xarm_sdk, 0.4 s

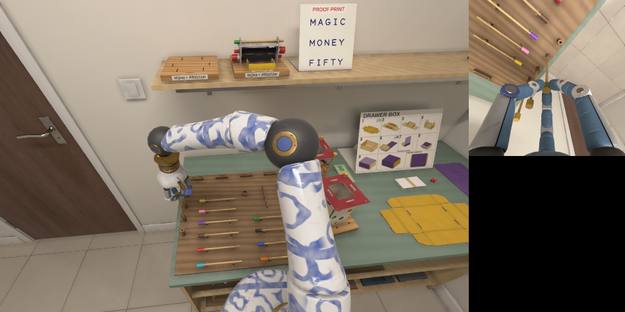R 449 336 986, 6 6 -100, -19 98 5, 9, tips 0 -13 146, 10 6 146, -12 7 146. Base. Head -2 43. Camera 23 149 1562, 73 -2 -68, -3 -100 0
arm.set_servo_cartesian([449.3, 336.2, 986.4, 177.3, 4.3, -169.3])
arm.set_gripper_position(57)
arm.move_thumb(0.0, -12.6, 145.9)
arm.move_index(10.2, 5.9, 146.4)
arm.move_middle(-11.9, 7.0, 145.9)
base.move(0.0, 0.0, 0.0)
head.move(-1.6, 43.2)

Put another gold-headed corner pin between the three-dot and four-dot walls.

arm.set_servo_cartesian([449.5, 336.4, 999.1, 177.3, 4.3, -169.3])
arm.set_gripper_position(0)
arm.move_thumb(0.0, -6.6, 143.0)
arm.move_index(1.3, 0.8, 141.4)
arm.move_middle(-3.9, 2.9, 141.9)
base.move(0.0, 0.1, 0.0)
head.move(-1.7, 43.1)
